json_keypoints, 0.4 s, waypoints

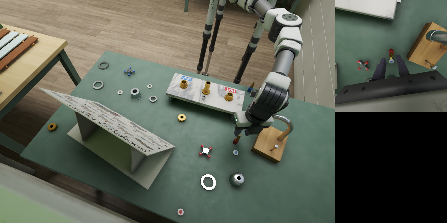R 885 226 89, 0 -1 -100, -49 87 -1, 30. Base. Camera 1284 115 719, -48 -24 -84, -44 90 0
{"arm": {"points": [884.9, 227.2, 209.4, 896.8, 204.1, 89.7, 872.3, 247.2, 89.2]}, "base": [0.0, 0.0, 0.000]}

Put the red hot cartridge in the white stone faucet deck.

{"arm": {"points": [886.3, 226.8, 169.7, 898.3, 204.3, 49.8, 874.2, 247.6, 49.5]}}
